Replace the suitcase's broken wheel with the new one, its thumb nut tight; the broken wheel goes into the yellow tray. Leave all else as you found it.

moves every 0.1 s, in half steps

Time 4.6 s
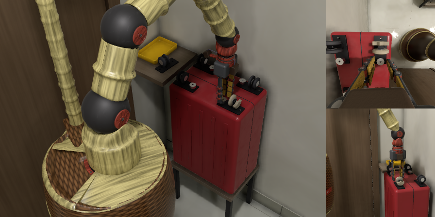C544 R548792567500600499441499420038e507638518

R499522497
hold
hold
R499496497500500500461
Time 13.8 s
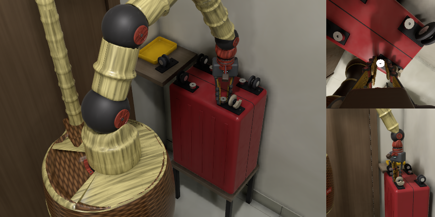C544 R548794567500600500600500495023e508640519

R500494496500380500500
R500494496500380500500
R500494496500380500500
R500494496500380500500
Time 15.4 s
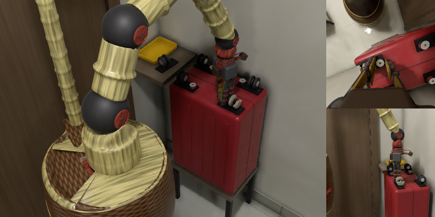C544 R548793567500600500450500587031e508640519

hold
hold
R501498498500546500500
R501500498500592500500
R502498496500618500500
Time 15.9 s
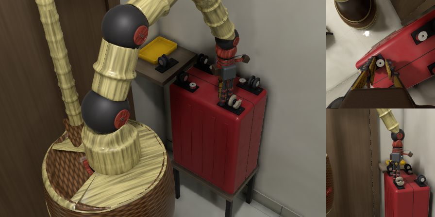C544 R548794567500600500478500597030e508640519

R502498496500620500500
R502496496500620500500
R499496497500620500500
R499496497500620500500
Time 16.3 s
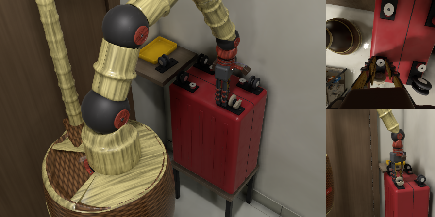C544 R549794567500600500557500582030e508640519

R499496497500620500500
R499496497500618500500
R499496497500618500500
R499496497500620500500
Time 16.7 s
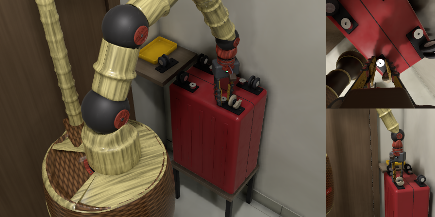C544 R549794567500600500597500524030e508640519

R499496497500620500500
R499496497500620500500
R499496497500620500500
R499496497500620500500
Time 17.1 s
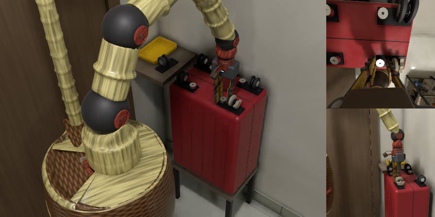C544 R549794566500600500577500436030e508640519

R499498497500620500500
R499498497500620500500
R497496496502620501500
R499494497502618501500
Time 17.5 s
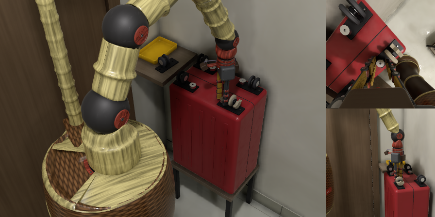C544 R549794566500600500504500400030e508640519

R499496497500618500500
R499498497500620500500
R496498498500620500500
R496496498500620500500
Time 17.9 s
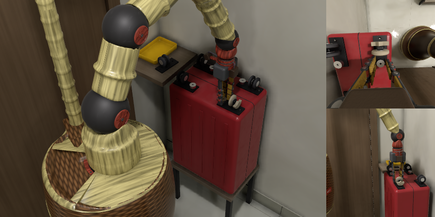C544 R549794566500600500429500429030e508640519

R498494499500620500500
R498496499500620500500
R498496499500614500469
R499498497500590500500
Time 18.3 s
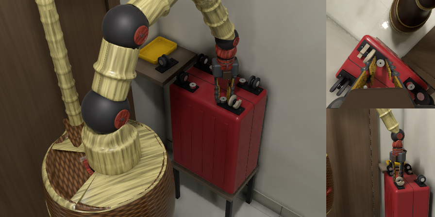C544 R548794567500600499400500504030e508640519

R499496497500562500500
R500496496500532500500
R500496496500504500500
R502496496503456499500
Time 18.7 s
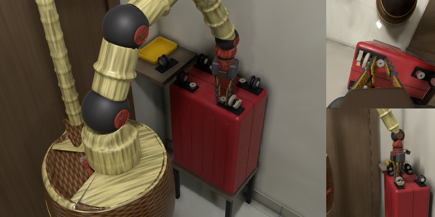C544 R548794567500600499405500532025e508640519

R502496496503410499500
R502496496501384498500
R501496498498378499500
R501496498500378500500
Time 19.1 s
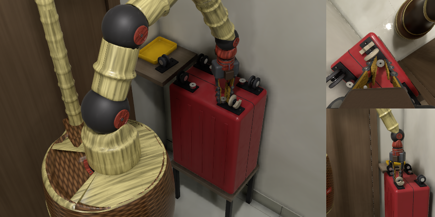C544 R548794566500600500404500473023e508640519

R501496498501378498500
R502496496501380498500
R500496496500378500500
R500494496500380500500
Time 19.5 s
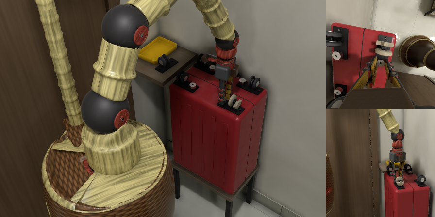C544 R548794566500600500465500406023e508640519

R500494496501380498500
R500494496501380498500
R500494496500378500500
R500494496500380500500
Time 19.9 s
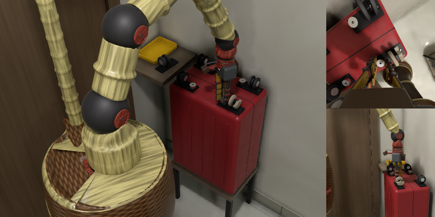C544 R548794567500600500545500411023e508640519

R500494496500380500500
R500494496500380500500
R500494496500378500500
R500494496500378500500
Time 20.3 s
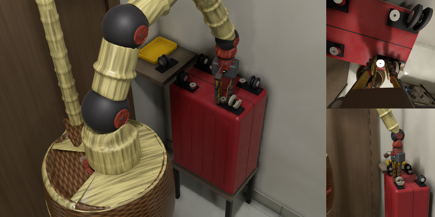C544 R548794567500600500596500473023e508640519

R500494496500380500500
R502494496500380500500
R502494496500380500500
R502494496500380500500
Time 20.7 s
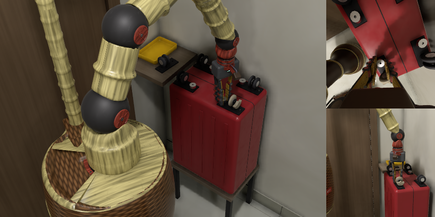C544 R548794567500600500590500544023e508640519

R502494496500380500500
R502494496500378500500
R502494496500378500500
R502494496501380498500
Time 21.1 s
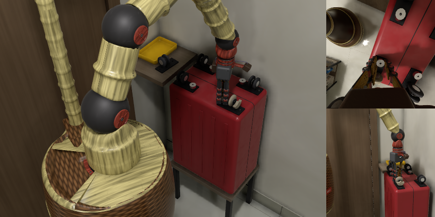C544 R548794567499600500518500598023e508640519

R502494496501384498510
R502494496501408498507
R501494498500438500500
R501494498500468500500
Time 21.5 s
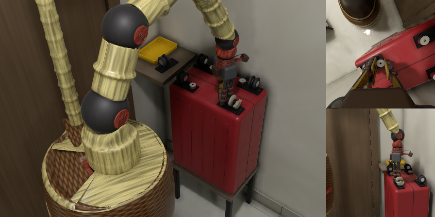C544 R548794567499600499456500590025e508640519

hold
hold
hold
hold
hold
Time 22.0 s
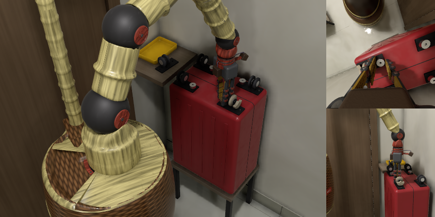C544 R548793567500600499451500587030e508640519

R497496496501546498500
R496496498500592500500
R497498496500618500500
R501498498500620500500
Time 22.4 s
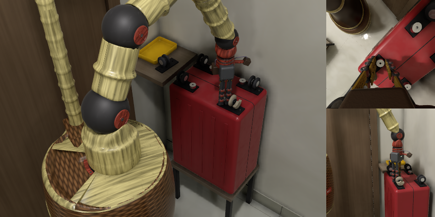C544 R548793567500600500499500600030e508640519

R502498496500620500500
R501496498500618500500
R499496497500618500500
R499496497500620500500
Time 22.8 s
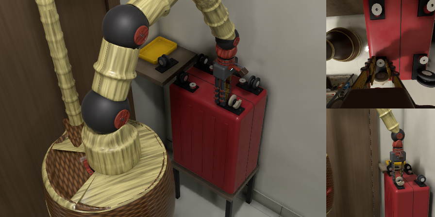C544 R548794567500600500573500569030e508640519

R499496497500620500500
R499496497500620500500
R499496497500620500500
R499496497500620500500
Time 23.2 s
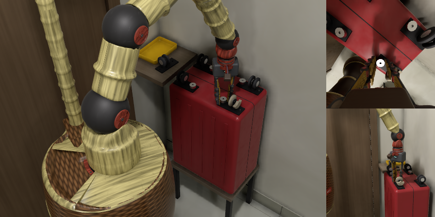C544 R548794567500600500600500503030e508640519

R499496497500618500500
R497496496500618500500
R497496496500620500500
R499496497500620500500
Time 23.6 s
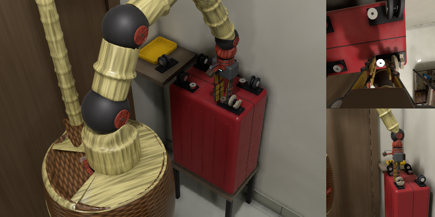C544 R548793567500600500570500428030e508640519

R499496497500620500500
R499496497500620500500
R499496497500620500500
R499496497500618500500
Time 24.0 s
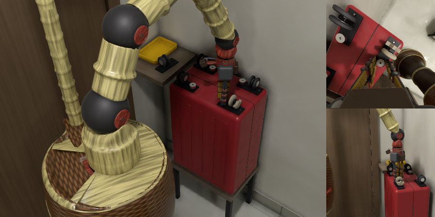C544 R548793566500600500494500400030e508640519

R499498497500618500500
R497498496500620500500
R496496498500620500500
R496496498500620500500
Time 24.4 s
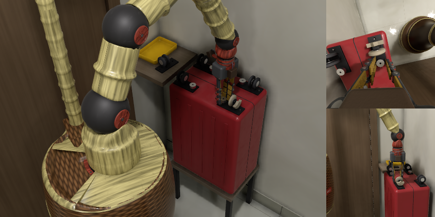C544 R548794566500600499422499437030e508640519

R498496499500618500500
R498496499500614500469
R498496499501592498500
R499496497501562498500
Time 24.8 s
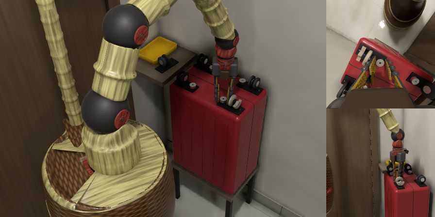C544 R548793567500600500401500512030e508640519

R500496496500530500500
R502496496500504500500
R499496497500456500500
R499496497500410500500
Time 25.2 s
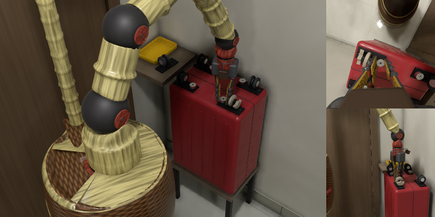C544 R548793567500600500402500521024e508640519

R499496497500386500500
R497496496500380500500
R497496496500380500500
R497496496500380500500
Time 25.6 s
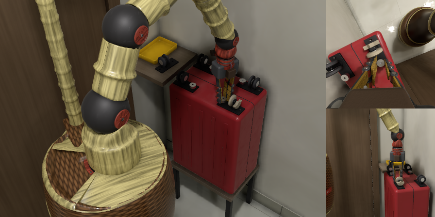C544 R548793567500600500417500444024e508639519

R499496497500380500500
R499496497500380500500
R500496496500382500500
R500496496500382500500
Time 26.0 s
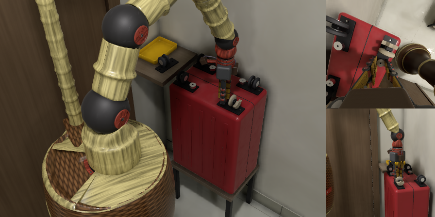C544 R548793567500600500486500401024e508639519

R500496496500380500500
R500496496500380500500
R499496497500380500500
R499496497500380500500
